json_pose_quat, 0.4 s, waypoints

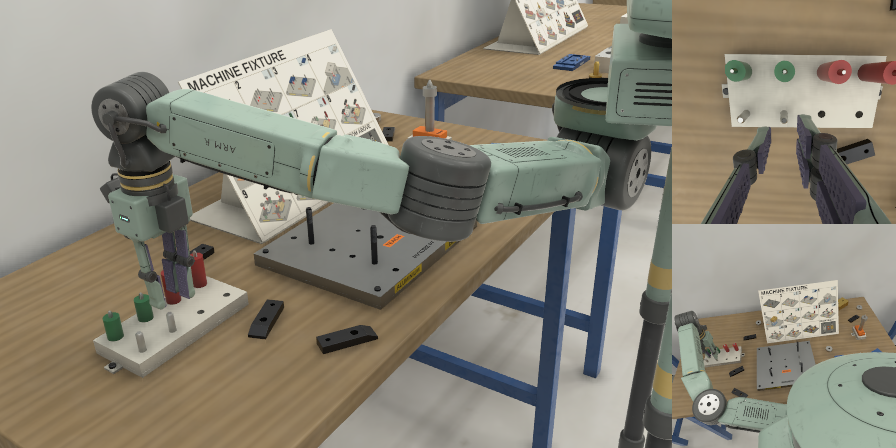R 741 329 92, 0 0 -100, -29 -96 0, 26. Base. Camera 241 1002 581, 32 -83 -45, -94 -33 -6
{"arm": {"position": [0.741, 0.329, 0.092], "rotation": [0.001, 0.989, -0.148, 0.001], "gripper": 0.026}, "base": [0.000, 0.000, 0.000]}

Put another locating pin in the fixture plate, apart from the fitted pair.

{"arm": {"position": [0.743, 0.329, 0.058], "rotation": [0.000, 0.989, -0.150, 0.001]}}
